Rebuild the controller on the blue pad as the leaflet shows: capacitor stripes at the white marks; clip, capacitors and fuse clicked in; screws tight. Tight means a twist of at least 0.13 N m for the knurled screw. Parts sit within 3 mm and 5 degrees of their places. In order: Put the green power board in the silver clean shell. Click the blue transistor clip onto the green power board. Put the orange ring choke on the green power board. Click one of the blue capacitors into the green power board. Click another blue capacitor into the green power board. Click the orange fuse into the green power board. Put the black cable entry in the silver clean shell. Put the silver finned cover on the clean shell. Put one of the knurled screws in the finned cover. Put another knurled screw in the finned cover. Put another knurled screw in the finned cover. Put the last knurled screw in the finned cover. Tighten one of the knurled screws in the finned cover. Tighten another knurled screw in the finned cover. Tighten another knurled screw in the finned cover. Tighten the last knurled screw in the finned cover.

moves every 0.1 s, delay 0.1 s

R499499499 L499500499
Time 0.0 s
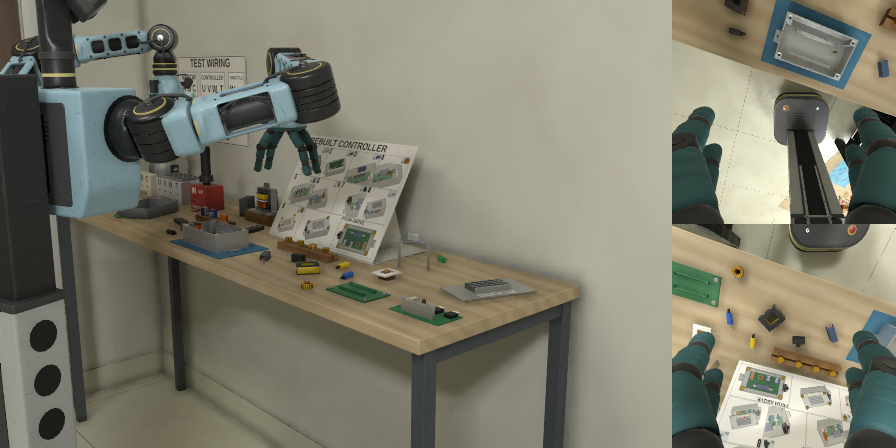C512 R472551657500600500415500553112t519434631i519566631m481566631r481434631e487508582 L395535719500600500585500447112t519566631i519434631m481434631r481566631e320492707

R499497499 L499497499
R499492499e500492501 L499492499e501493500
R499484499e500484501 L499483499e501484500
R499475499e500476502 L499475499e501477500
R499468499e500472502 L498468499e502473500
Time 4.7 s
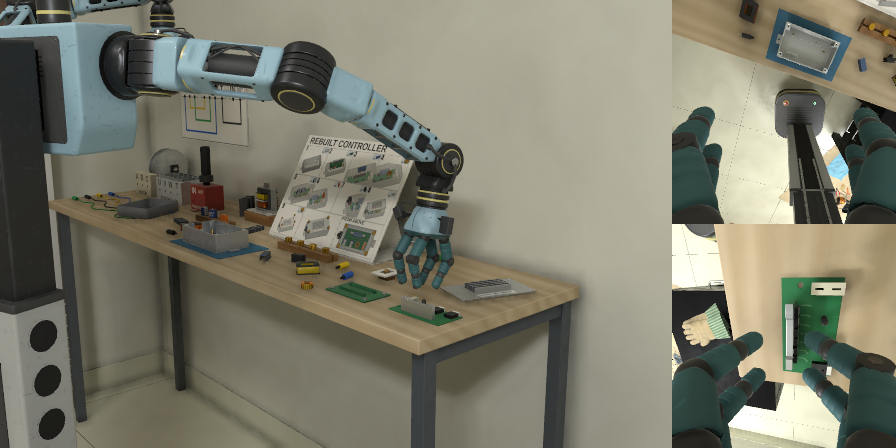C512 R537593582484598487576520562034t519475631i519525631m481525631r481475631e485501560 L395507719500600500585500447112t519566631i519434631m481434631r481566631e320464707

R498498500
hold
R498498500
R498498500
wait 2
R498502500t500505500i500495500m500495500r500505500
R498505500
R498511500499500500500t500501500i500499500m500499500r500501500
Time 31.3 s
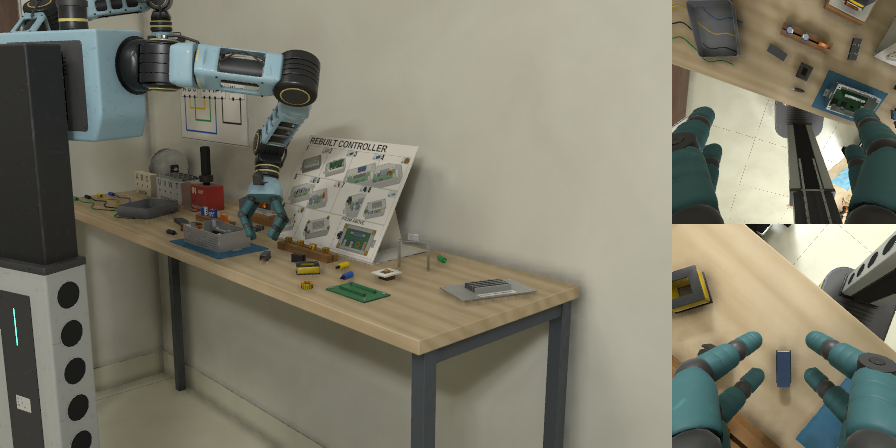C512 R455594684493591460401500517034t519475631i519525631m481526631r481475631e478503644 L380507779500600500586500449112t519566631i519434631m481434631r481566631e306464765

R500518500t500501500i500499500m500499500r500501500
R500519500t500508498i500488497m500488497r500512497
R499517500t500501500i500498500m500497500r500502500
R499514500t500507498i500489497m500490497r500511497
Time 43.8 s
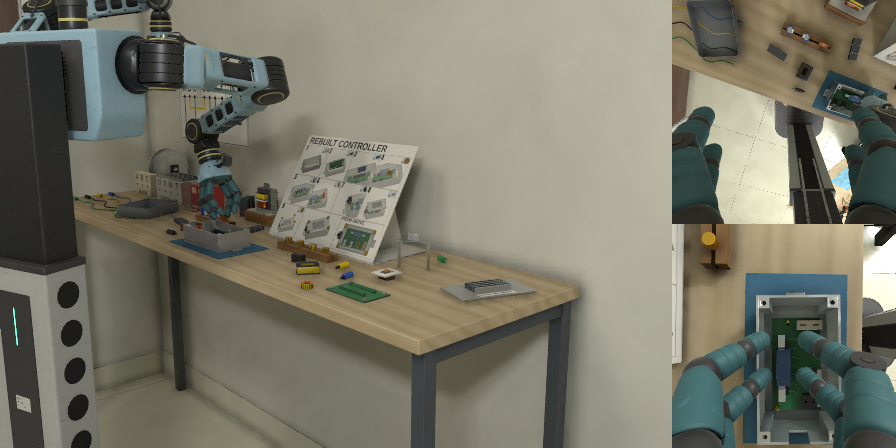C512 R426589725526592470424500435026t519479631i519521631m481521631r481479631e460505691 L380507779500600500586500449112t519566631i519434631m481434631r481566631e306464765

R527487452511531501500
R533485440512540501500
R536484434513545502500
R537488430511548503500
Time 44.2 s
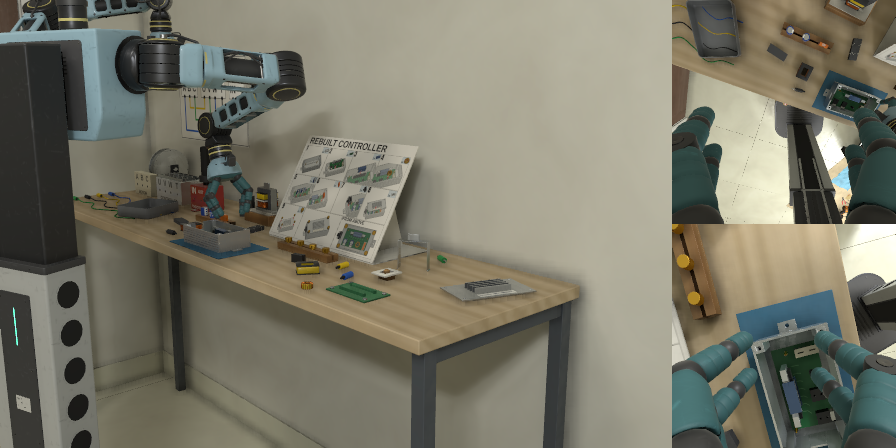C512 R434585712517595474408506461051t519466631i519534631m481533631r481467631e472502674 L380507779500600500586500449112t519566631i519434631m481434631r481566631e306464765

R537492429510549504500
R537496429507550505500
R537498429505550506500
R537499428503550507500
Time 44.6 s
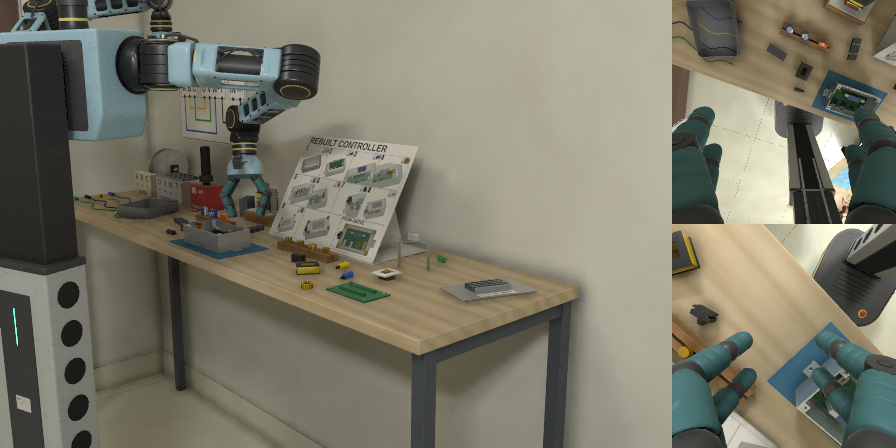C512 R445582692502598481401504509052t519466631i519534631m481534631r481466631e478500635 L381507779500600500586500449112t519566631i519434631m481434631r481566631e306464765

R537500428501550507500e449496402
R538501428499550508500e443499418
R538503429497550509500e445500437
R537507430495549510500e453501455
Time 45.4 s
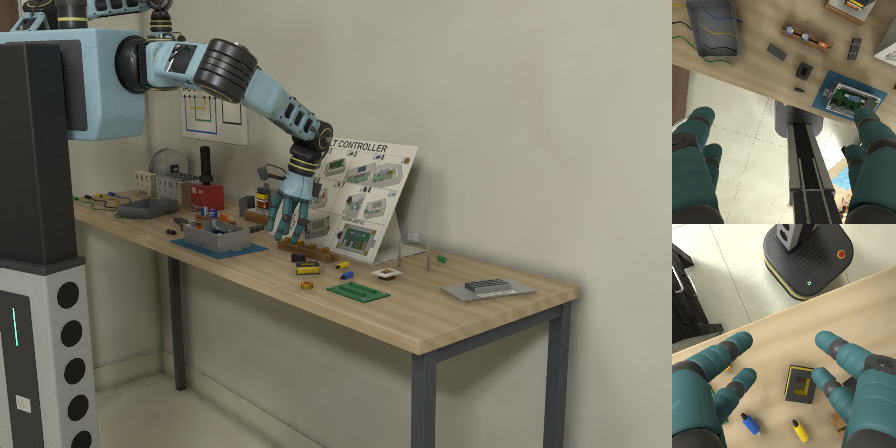C512 R471585643467594499475492596052t519466631i519534631m481534631r481466631e449499588 L380507779500600500586500449112t519566631i519434631m481434631r481566631e306464765

R520520462493525507500
R511517478496514504500
R505513489
R501507496499502500500
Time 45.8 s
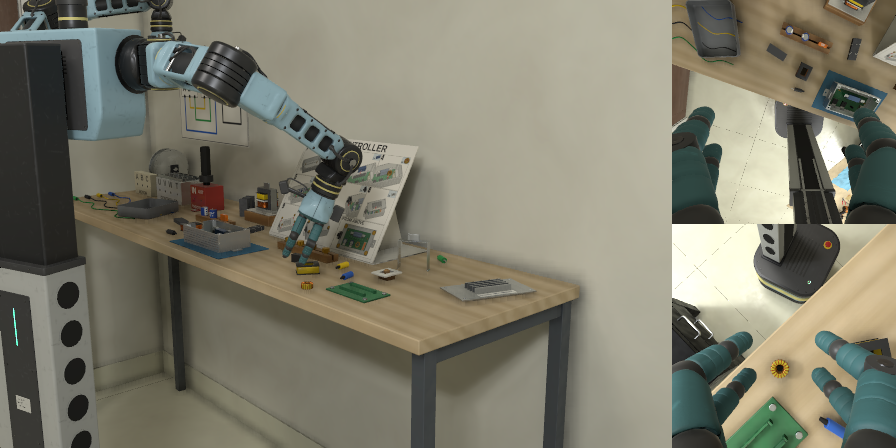C512 R478591629458591504506498600052t519466631i519534631m481534631r481466631e449500588 L381507779500600500586500449112t519566631i519434631m481434631r481566631e306464766

hold
hold
hold
hold
hold
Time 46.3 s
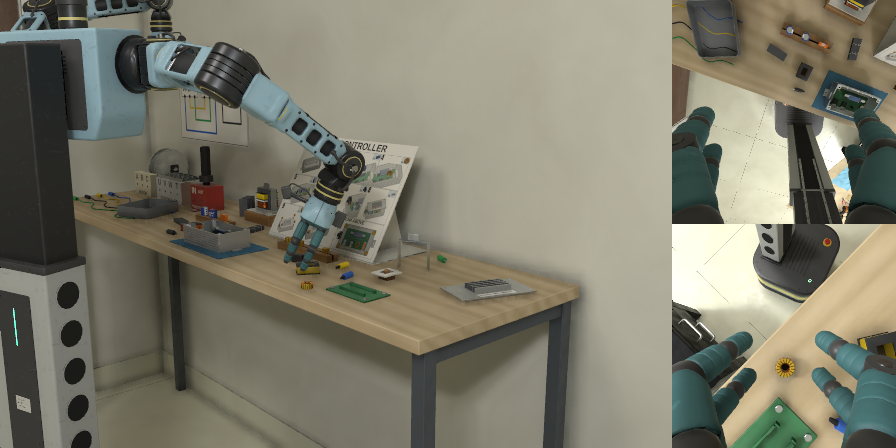C512 R479594627457590505510500600052t519466631i519534631m481534631r481466631e450501589 L381507779500600500586500449112t519566631i519434631m481434631r481566631e306464766

R498499500
R498499501
hold
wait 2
R499502499t500505500i500495500m500495500r500505500
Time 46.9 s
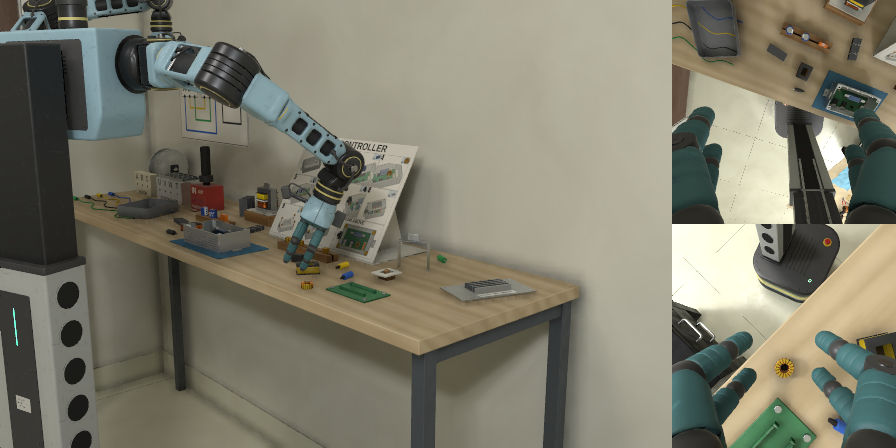C512 R479594628457590504510500600052t519466631i519534631m481534631r481466631e450500589 L381507779500600500586500449112t519566631i519434631m481434631r481566631e306464766

R499505500500501499500
R499511500t500505500i500495500m500495500r500505500
R500515500499502499500t500504500i500495500m500495500r500505500
R500518500t500508498i500487497m500487497r500512497
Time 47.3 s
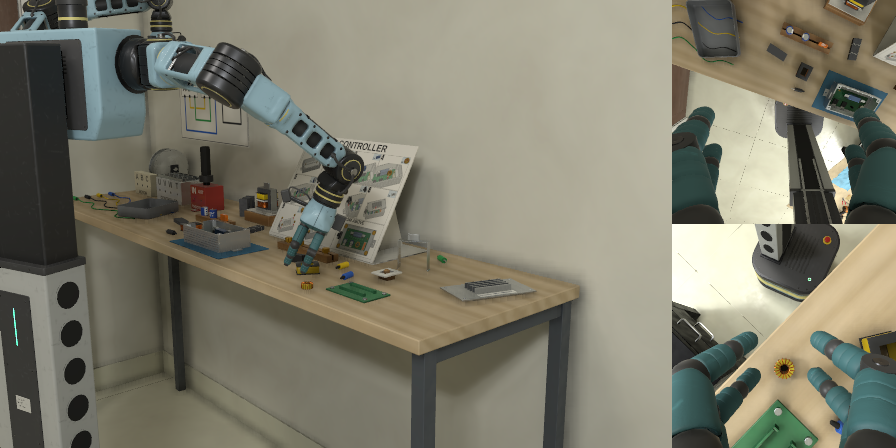C512 R479596628458591505511500599042t519471631i519529631m481529631r481471631e451501589 L381507779500600500586500449112t519566631i519434631m481434631r481566631e306464766

R500518500t500502500i500497500m500497500r500503500
R499516500t500509498i500486496m500486496r500513496
R499514499t500498501i500504501m500504501r500497501
R498510499i500504501r500496501e507499506
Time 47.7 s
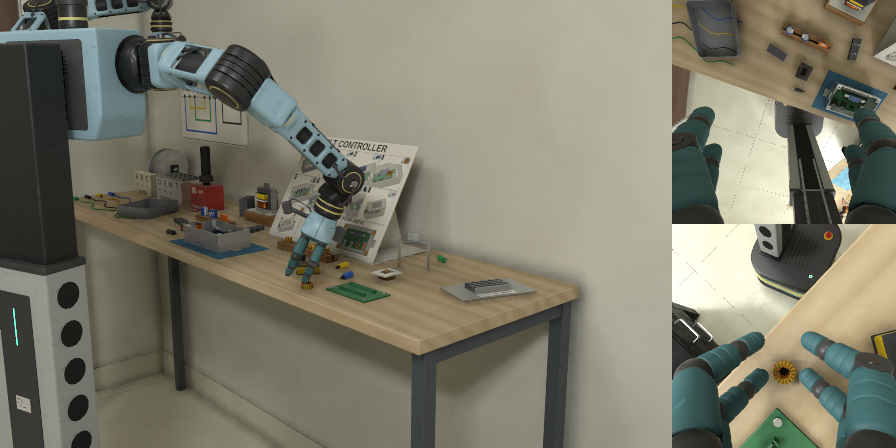C512 R479602628458591504512501599025t519478630i519520630m481519630r481480629e454502592 L381507779500600500586500449112t519566631i519434631m481434631r481566631e306464766

R499506500e507497506
R499503500e506497505
hold
hold
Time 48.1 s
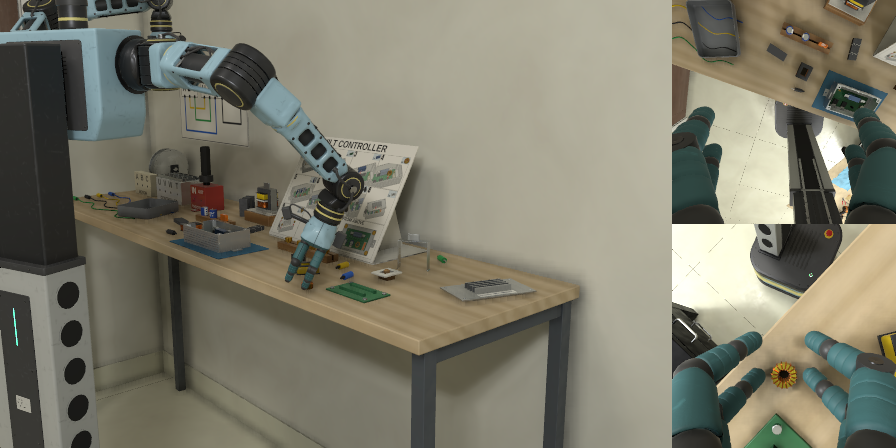C512 R479605628458591504512500599035t519474631i519525631m481525631r481475631e457501594 L381507779500600500586500449112t519566631i519434631m481434631r481566631e306464765

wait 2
Rm500491501r500509501
Rm500482495r500518495
Rm500482495r500518495
Rm500483494r500517494
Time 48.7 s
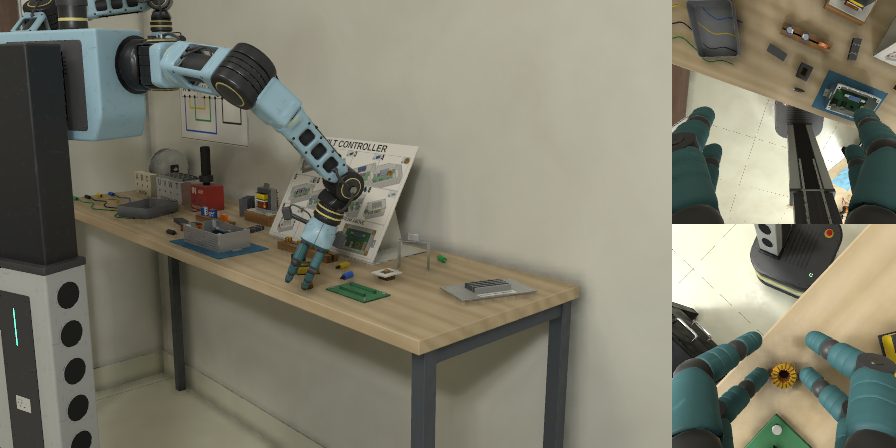C512 R479605628458591504512501599035t519474631i519526631m481519631r481481631e457501594 L381507779500600500586500449112t519566631i519434631m481434631r481566631e306464765

Rm500483493r500517493
hold
hold
hold
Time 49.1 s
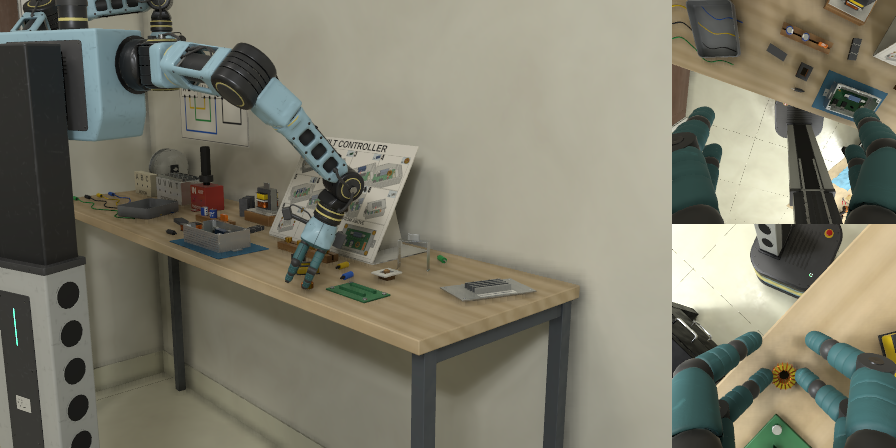C512 R479605628458591504512501599035t519474631i519526631m481518630r481482630e457501594 L381507779500600500586500449112t519566631i519434631m481434631r481566631e306464765

hold
R498497499
R498495499e502496501
R499491500e501494500
R499486500e499492498
R499480500e493493493
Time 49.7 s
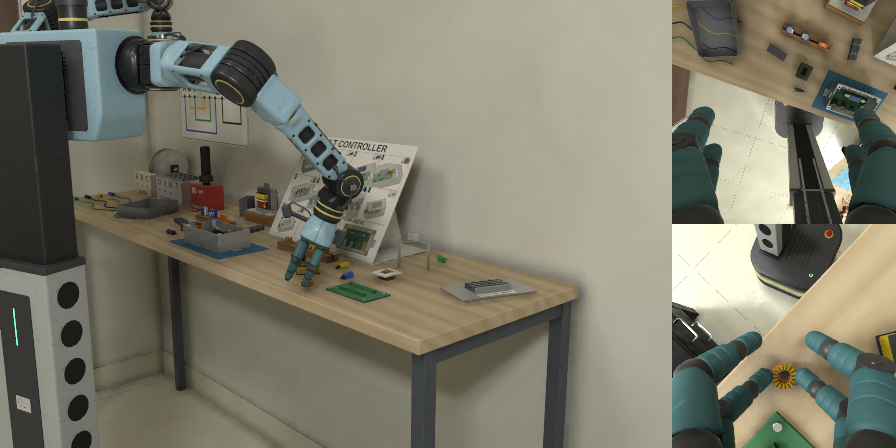C512 R479603628458591504512500599035t519474631i519526631m481518630r481482630e457500594 L381507779500600500586500449112t519566631i519434631m481434631r481566631e306464765

R499475499
R499475499
R499479499
R498487500
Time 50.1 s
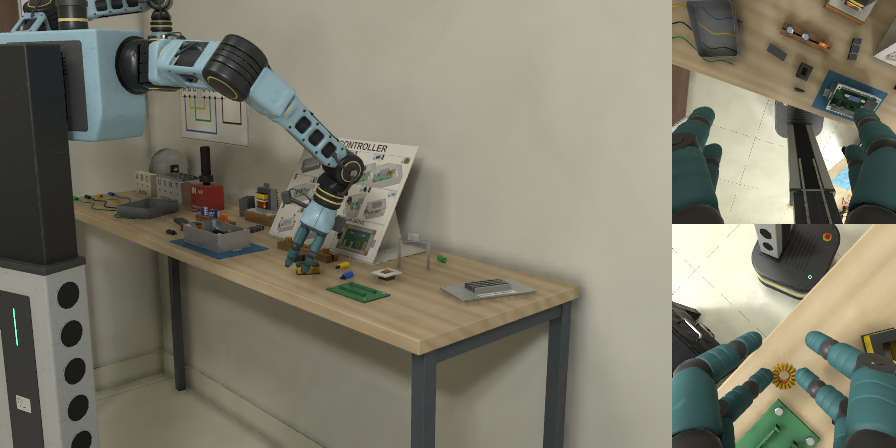C512 R479595628459591504512500599035t519474631i519526631m481518630r481482630e454497591 L381507779500600500586500449112t519566631i519434631m481434631r481566631e306464765

R499493500
R499497500
hold
hold
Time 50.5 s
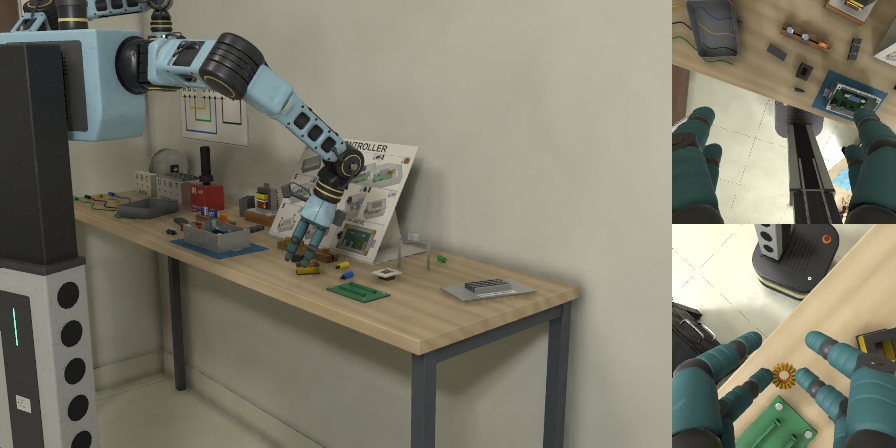C512 R479593628458591504512501599035t519474631i519526631m481518630r481482630e452497590 L381507779500600500586500449112t519566631i519434631m481434631r481566631e306464765

hold
R495497507501497499500
R492493515501493498500
R485487530501487497500
R479481543502481496500
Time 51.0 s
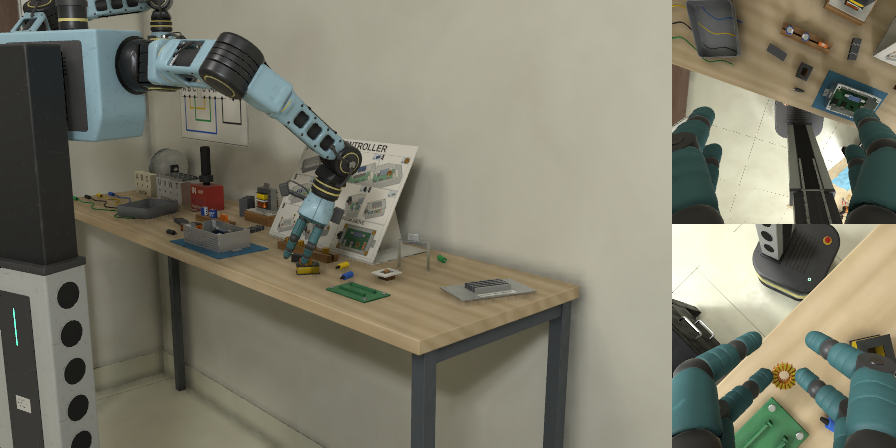C512 R478592631459591503507500600035t519474631i519526631m481518630r481482630e452496590 L381507779500600500586500449112t519566631i519434631m481434631r481566631e306464765

R474478555502476495500
R470476561502473495500e518502517
R466480564502472495500e525506525
R463484564501471496500
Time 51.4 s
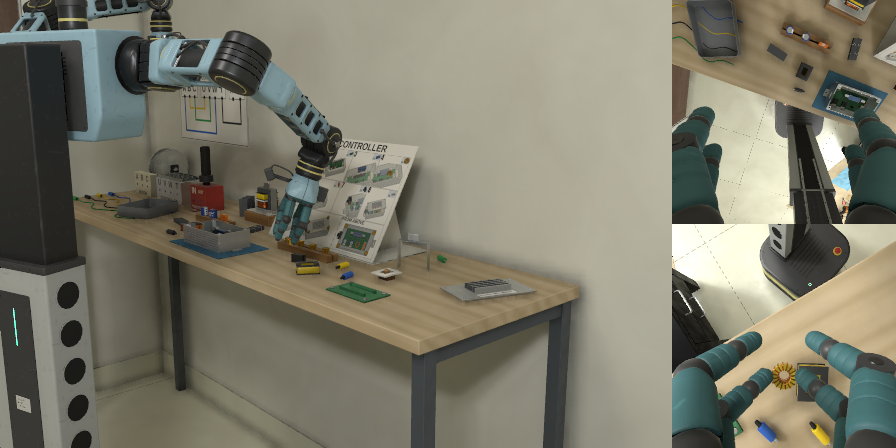C512 R470585649465593494480499598035t519474631i519526631m481518630r481482630e456495593 L381507779500600500586500449112t519566631i519434631m481434631r481566631e306464765

R460490564501470496500
R457494563500469497500
R455497563500469498500
R454499563499469499500
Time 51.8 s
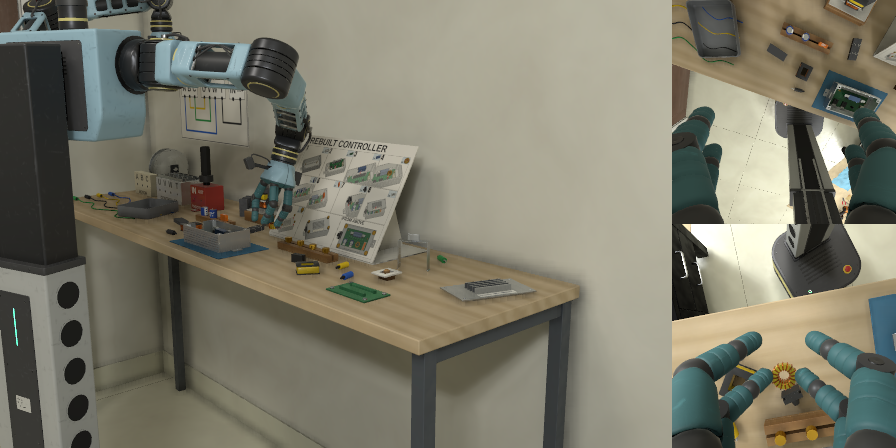C512 R458582670473595483447500585035t519474631i519526631m481518630r481482630e468498607 L381507779500600500586500449112t519566631i519434631m481434631r481566631e306464765

R453500563499470500500e527508592
R452500562498470501500
R452502560497470502500
R450506558496470502500
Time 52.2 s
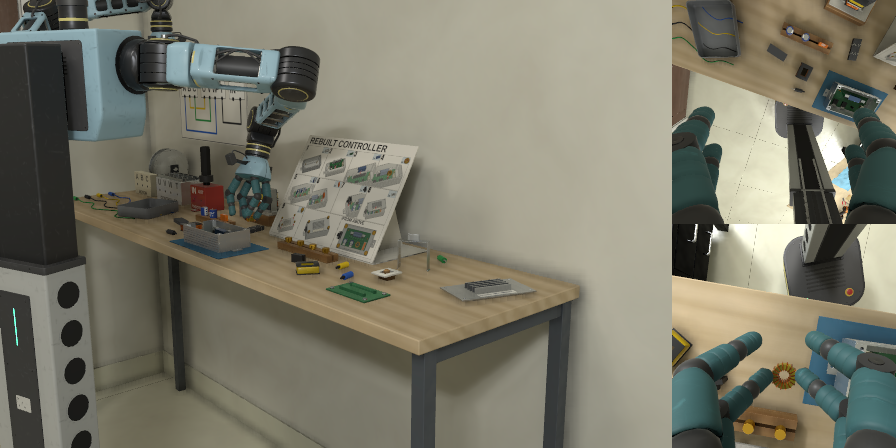C512 R443582691482594472421503561035t519474631i519526631m481518630r481482630e478501636 L381507779500600500586500449112t519566631i519434631m481434631r481566631e306464765

R448511554496471503500
R447514549496472504500
R454517540497477504500e468516570
R464518530498482503500
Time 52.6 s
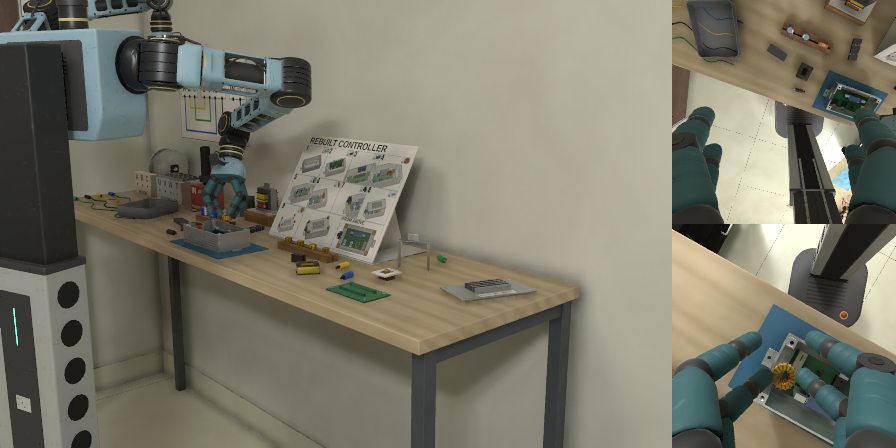C512 R427586709490592462405502531035t519474631i519526631m481518630r481482630e474506668 L380507779500600500586500449112t519566631i519434631m481434631r481566631e306464765

R479516518499489502500
R490512508
R497507502
hold
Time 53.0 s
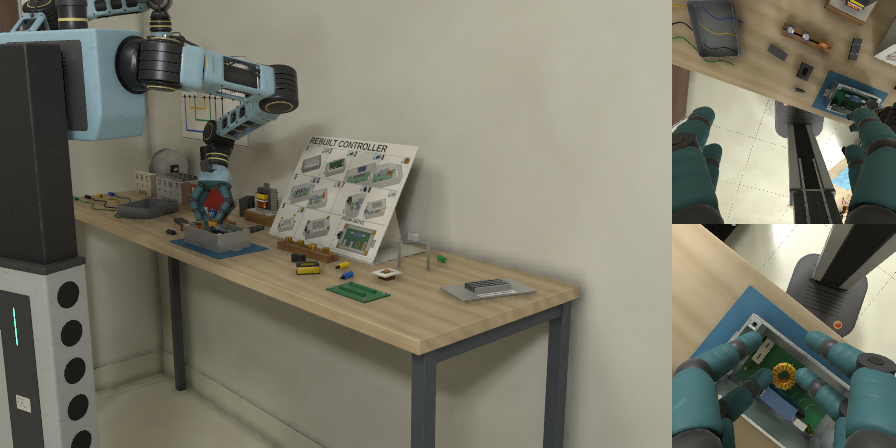C512 R419591715493591458402501519035t519474631i519526631m481518630r481482630e466510682 L380507779500600500586500449112t519566631i519434631m481434631r481566631e306464765

hold
hold
hold
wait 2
R500500498
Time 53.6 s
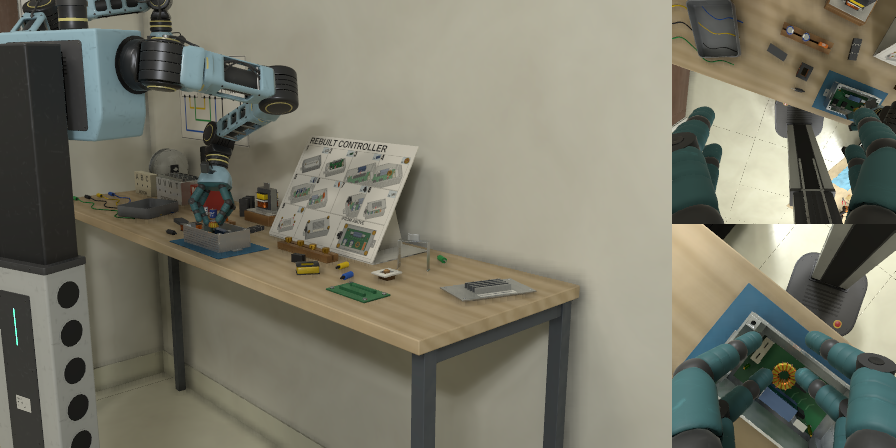C512 R419591715493591459402500519035t519474631i519526631m481518630r481482630e466510682 L380507779500600500586500449112t519566631i519434631m481434631r481566631e306464765

hold
hold
R500499499
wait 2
R500502499
R500504499500499500500
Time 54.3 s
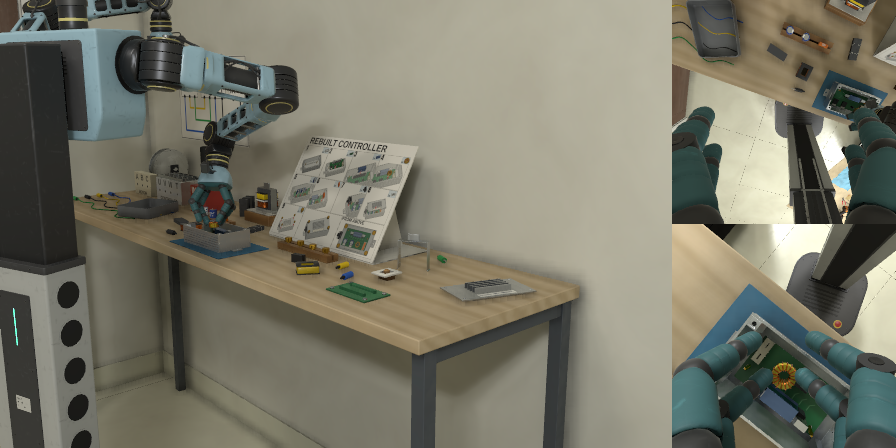C512 R420591715493591459402500519035t519474631i519526631m481518630r481482630e466510682 L380507779500600500586500449112t519566631i519434631m481434631r481566631e306464765

R499508499
R499510500
R499510499
R500509499
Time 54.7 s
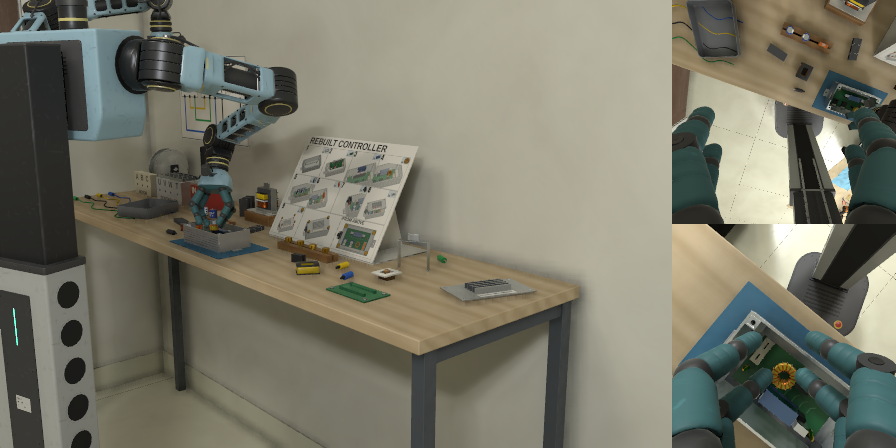C512 R420594715493591459402500518035t519474631i519526631m481518630r481482630e465512682 L380507779500600500586500449112t519566631i519434631m481434631r481566631e306464765

R500508499
R500507499
R499508499
R499509499
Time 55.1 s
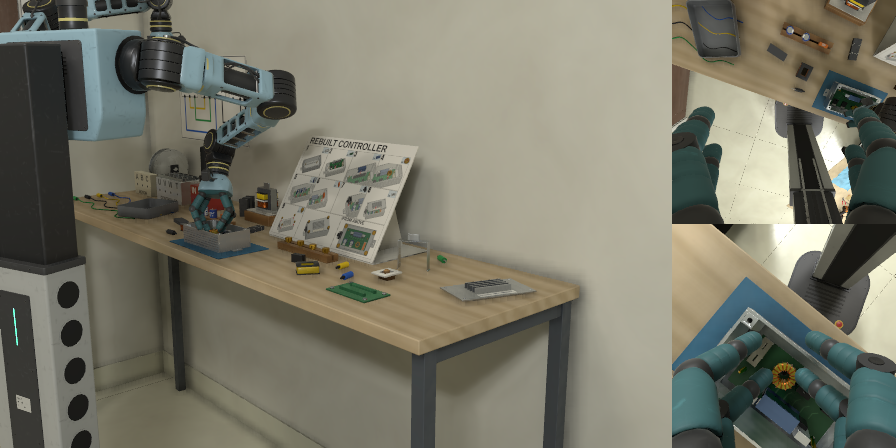C512 R420597715493591459402500518035t519474631i519526631m481518630r481482630e464513682 L380507779500600500586500449112t519566631i519434631m481434631r481566631e306464765

R499509499
R500508499
R500506499
R500504499
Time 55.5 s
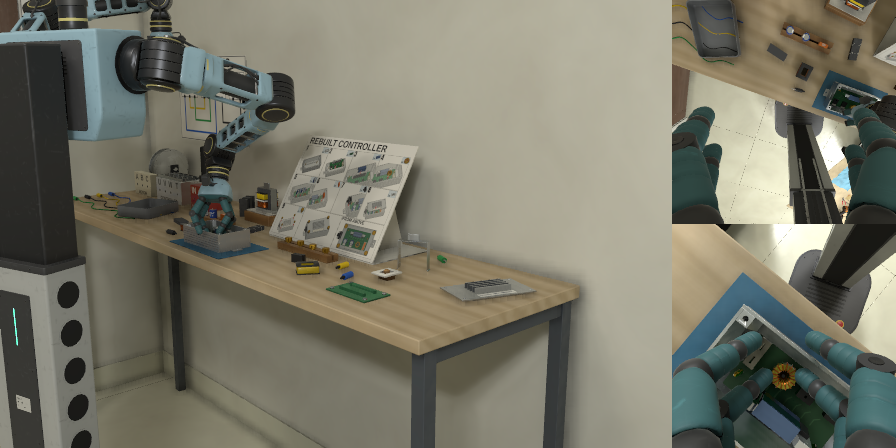C512 R419599715493591459402500518035t519474631i519526631m481518630r481482630e464515683 L380507779500600500586500449112t519566631i519434631m481434631r481566631e306464765

hold
hold
hold
Rm500504500r500496500
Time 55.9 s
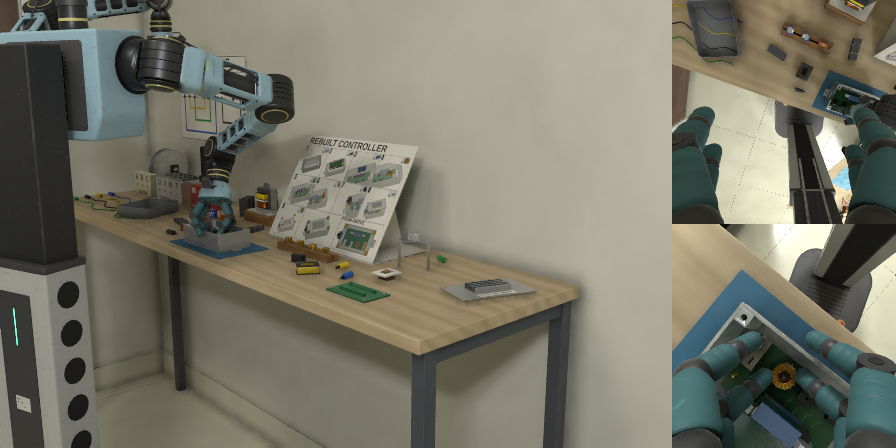C512 R420601715493591459402500518035t519474631i519526631m481518630r481482630e463515683 L380507779500600500586500449112t519566631i519434631m481434631r481566631e306464765

R500500499m500506500r500494500
Rm500508500r500492500
hold
Rm500499500r500497500
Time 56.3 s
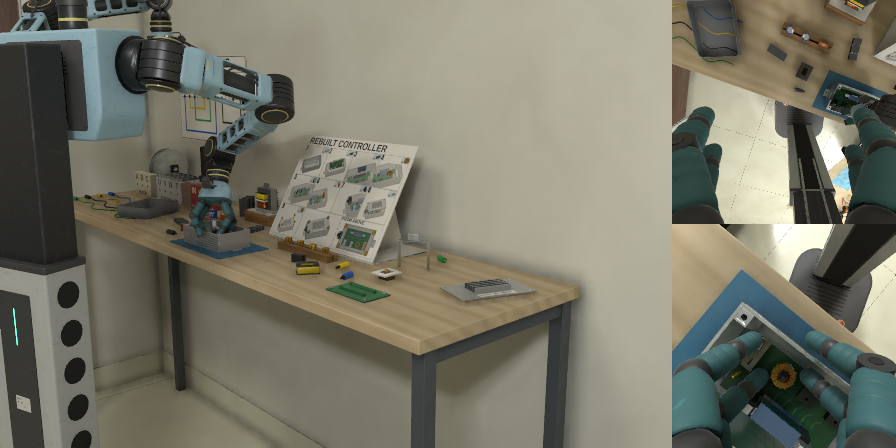C512 R420601715493591459402500518035t519474631i519526631m481524630r481477630e463515683 L380507779500600500586500449112t519566631i519434631m481434631r481566631e306464765

Rr500501500
Rm500496500r500503500
Rr500506500
Rr500507500
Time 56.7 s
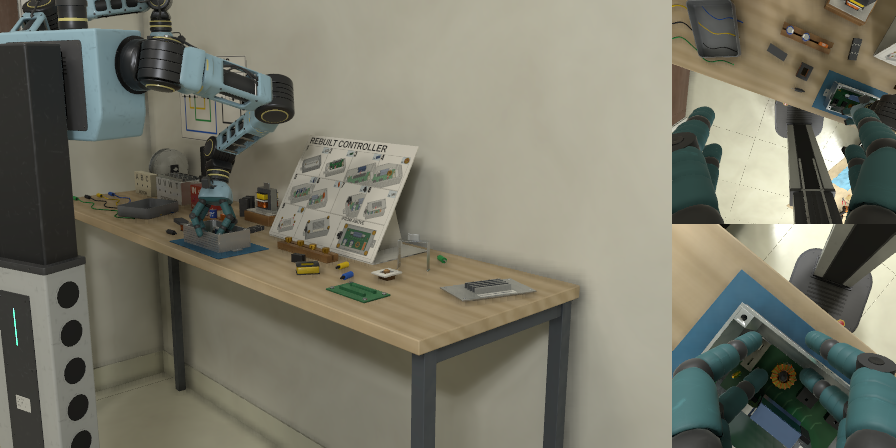C512 R420601715493591459402500518035t519474631i519526631m481522630r481477630e463515683 L380507779500600500586500449112t519566631i519434631m481434631r481566631e306464765

Rm500499500r500506501
Rr500500501
Rr500497500
Rr500493499
Rr500495499
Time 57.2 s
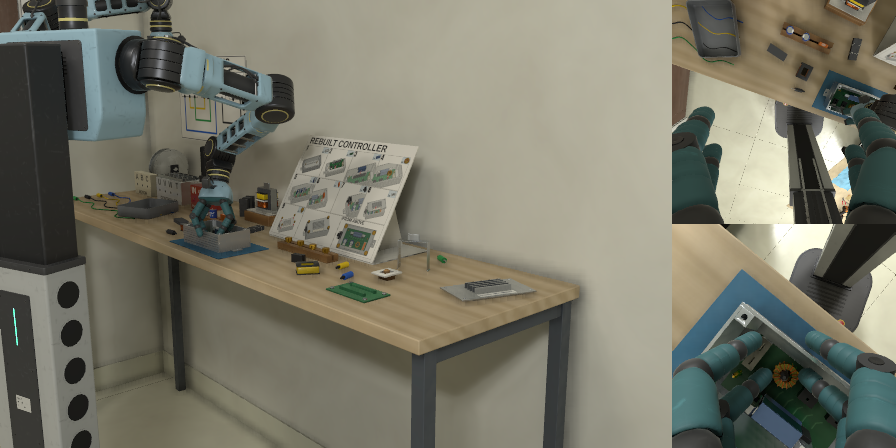C512 R420601715493591459402500518035t519474631i519526631m481521630r481481631e463515683 L380507779500600500586500449112t519566631i519434631m481434631r481566631e306464765

R499499499r500498500
R500498499
R500494499r500501500
R500488499r500501500
R499482499
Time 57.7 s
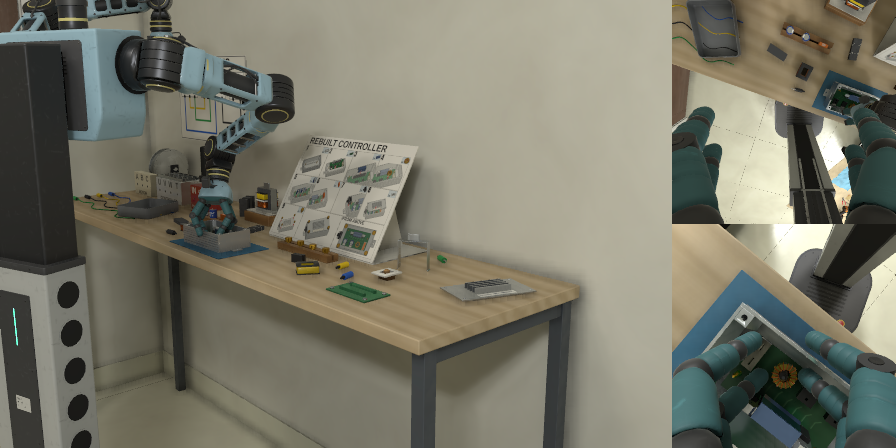C512 R420600715493591459402500518035t519474631i519526631m481521630r481478630e464515683 L380507779500600500586500449112t519566631i519434631m481434631r481566631e306464765

R499477499m500500501r500501501
R500477499
R500480499e503487501
R500486499e502491501
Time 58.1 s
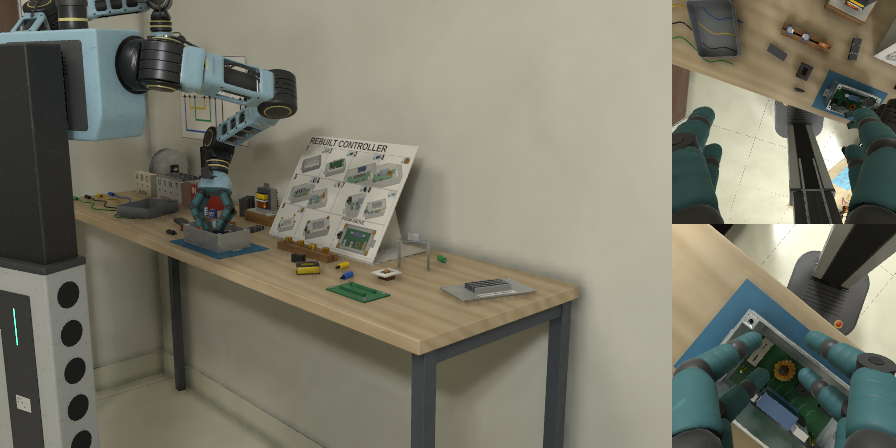C512 R420594715493591459402500518035t519474631i519526631m481521631r481479631e465512682 L380507779500600500586500449112t519566631i519434631m481434631r481566631e306464765

hold
hold
hold
hold
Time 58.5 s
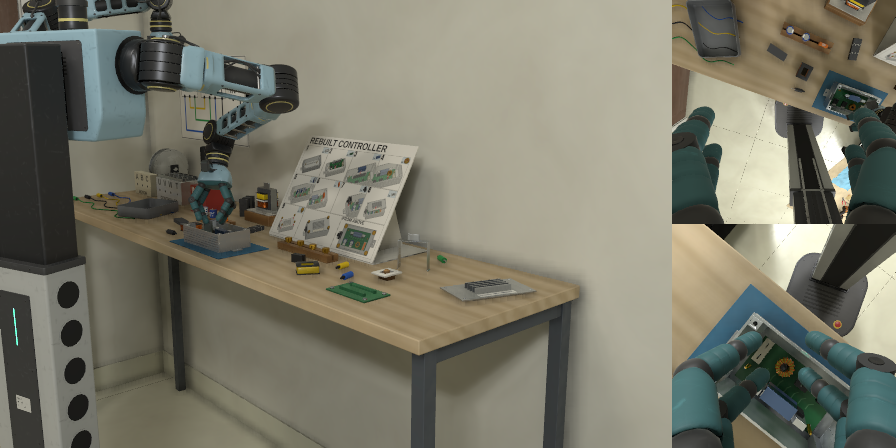C512 R420590715493591459402500518035t519474631i519526631m481521631r481479631e466510682 L380507779500600500586500449112t519566631i519434631m481434631r481566631e306464765

R498496507503499500500t500496500i500504500m500509500r500491500 L495505498
R497492516507499500500t500493500i500507500m500512500r500489500 L489513498500499500500
R494485532513498500500 L478526498500498500500
R491481546518497500500 L469537497500497500500
R489479558523496500500 L461547496500496500500
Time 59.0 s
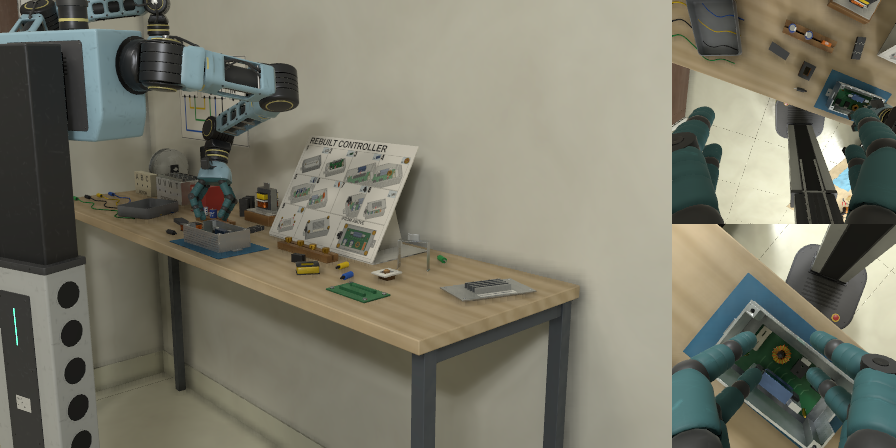C512 R419589718493593463401500517044t519470631i519530631m481529631r481471631e466509683 L378510779500600500586500450112t519566631i519434631m481434631r481566631e302466766

R488482566526496500500 L456553496500496500500
R487487570528496499500e487493517 L454556495500496500500e456525496
R487492573530496499500e484496519 L454557494500496500500
R487496573530495498500 L454557494500496500500
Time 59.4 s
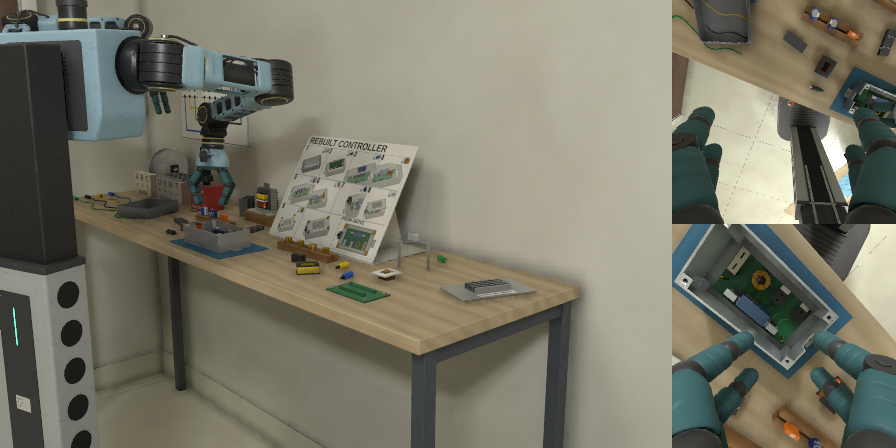C512 R415583742495599491401496512049t519468631i519532631m481533631r481468631e462506688 L364528778500600500589500454112t519566631i519434631m481434631r481566631e288474766

R487498574531495498500 L455557494499496500500
R487499574531495498500 L455557494500495501500
R487499573531495498500 L455556494500495501500
R488500571530495497500 L456554495500496501500
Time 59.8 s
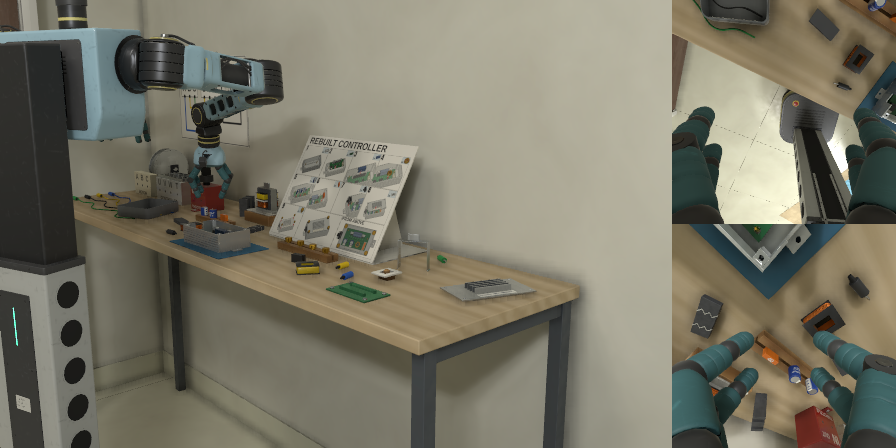C512 R411582767497597523400496505049t519467631i519532631m481533631r481468631e456507694 L349547777500600500591500458112t519566631i519434631m481434631r481566631e274484762

R489502566528496497500 L460549495500497500500
R491505553523497497500e474513514 L469539495500497500500
R493509538518498498500e478512511 L478527496
R497511521 L488515497
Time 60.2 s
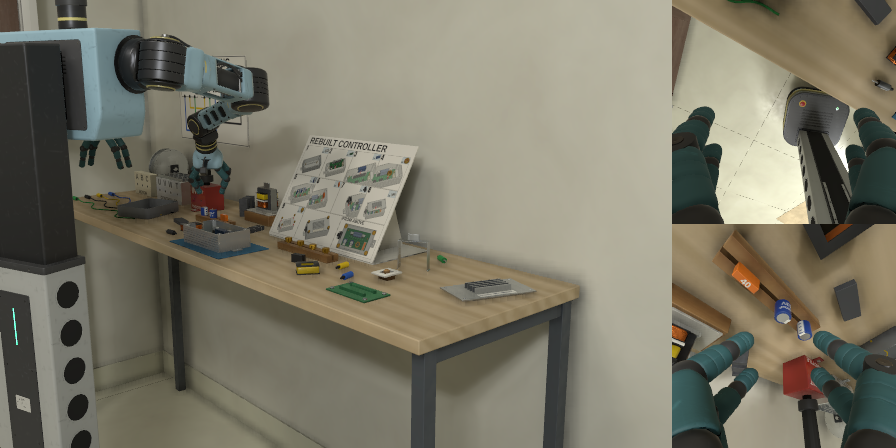C512 R408582791498586551400498499049t519467631i519532631m481533631r481468631e447511700 L335564776500600500593500463112t519566631i519434631m481434631r481566631e263492756

R499510509
R501507502503500500500 L499501498
hold
hold
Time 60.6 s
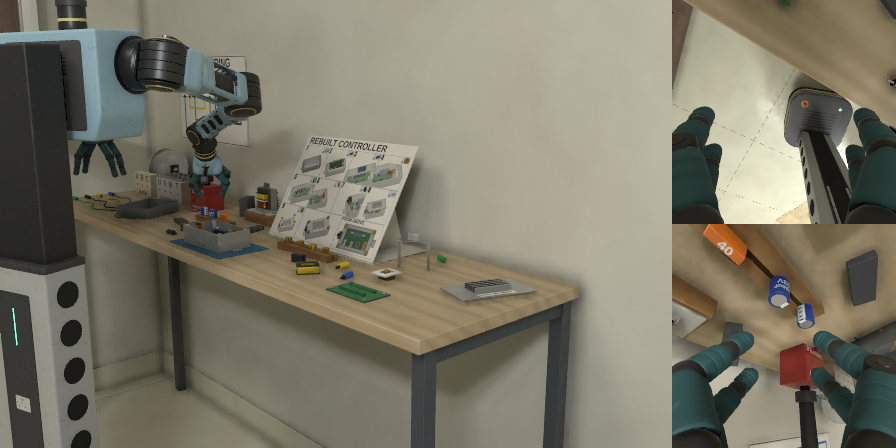C512 R407586797498581558400499498049t519467631i519532631m481533631r481468631e443514702 L332568776500600500593500463112t519566631i519434631m481434631r481566631e261494754

hold
hold
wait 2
R501499497 L501499497
hold
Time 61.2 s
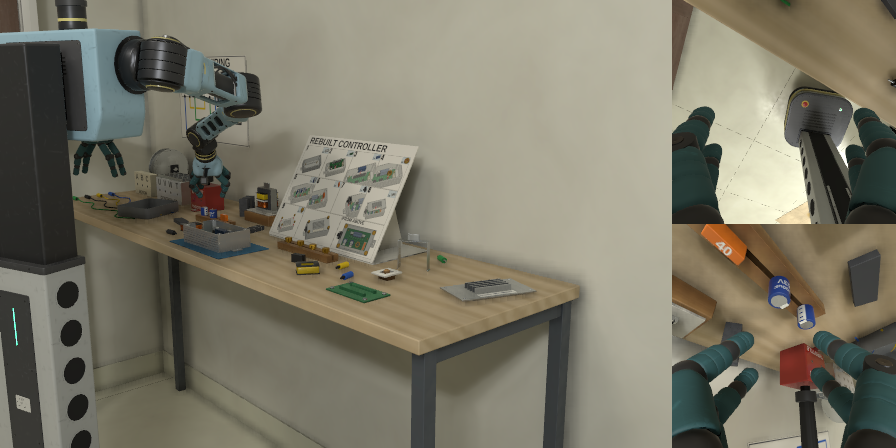C512 R407586797498581559400500498049t519467631i519532631m481533631r481468631e443514702 L332568776500600500593500463112t519566631i519434631m481434631r481566631e261494754

hold
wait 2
R501502499t500505500i500495500m500495500r500505500
R502506498500499500500
R502511498t500505500i500495500m500495500r500505500
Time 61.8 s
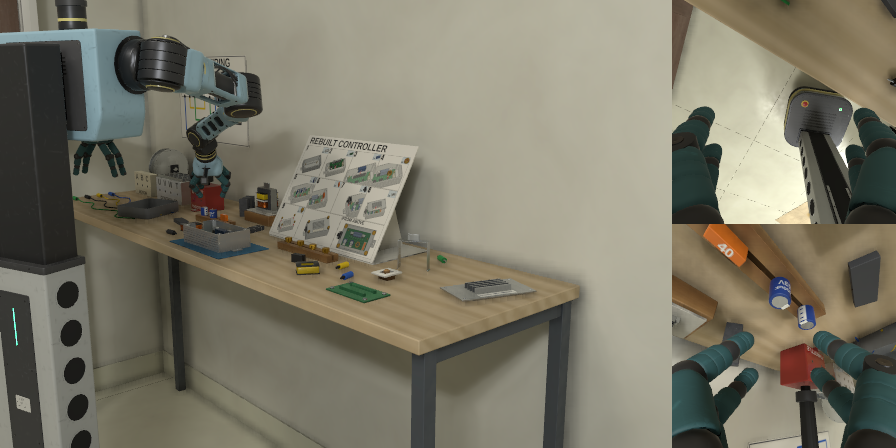C512 R407586797498581559400500498047t519468631i519532631m481532631r481469631e443514702 L332568775500600500593500463112t519566631i519434631m481434631r481566631e261494754

R503515498t500505500i500495500m500495500r500505500
R502518498500499500500t500508498i500487497m500487497r500513497
R502519498t500502500i500497500m500497500r500502500
R501518498t500509498i500486496m500486496r500514496
